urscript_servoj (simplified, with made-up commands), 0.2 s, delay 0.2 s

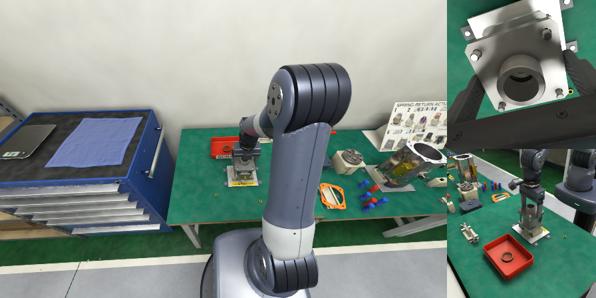R joints -4 33 101 0 46 4, 457 30 128, 1 0 -100, 0 -100 0, 90. Torso joints 532. Base. Head -3 50. Camera 18 150 753, 64 -3 -77, -5 -100 0
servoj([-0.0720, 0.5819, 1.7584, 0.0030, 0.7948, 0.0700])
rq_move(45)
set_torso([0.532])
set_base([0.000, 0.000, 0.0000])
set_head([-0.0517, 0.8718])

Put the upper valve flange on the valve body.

servoj([-0.0724, 0.6046, 1.7616, 0.0026, 0.7713, 0.0706])
rq_move(70)
set_base([0.000, 0.000, 0.0001])
set_head([-0.0500, 0.8704])
